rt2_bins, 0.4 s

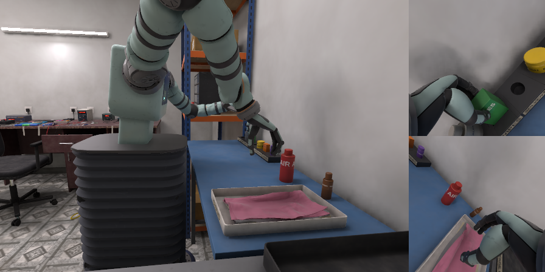R 402 -288 151, 0 0 -100, 100 1 0, 49, tips 12 9 104, 18 70 105, 4 70 105. L 582 384 88, 0 0 -100, -100 -1 0, 25, tips 13 -18 104, 17 -56 105, 3 -55 106. Base. Camera 187 -861 308, 8 98 -19, 100 -8 1

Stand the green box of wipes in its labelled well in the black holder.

0 128 128 128 128 128 128 100 128 128 128 128 128 128 128 128 128 128 128 119 128 128 128 223 127 127 128 128 128 128 128 128 128 128 128 128
